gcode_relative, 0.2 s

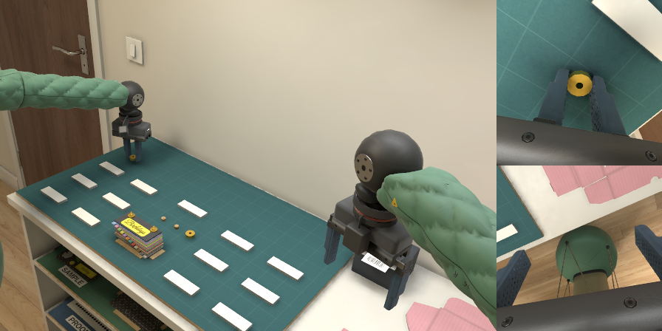R 651 -85 1090, 0 0 -100, 0 -100 0, 110. L 740 843 836, 0 0 -100, -56 83 0, 23. Camera 144 -369 1606, 58 64 -51, 77 -64 6

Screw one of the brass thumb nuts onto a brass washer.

T1 G91 G1 X0.0 Y-0.1 Z0.0
T2 G91 G1 X-0.7 Y-2.3 Z36.5 A0.0 B-0.2 C5.5 S17.5
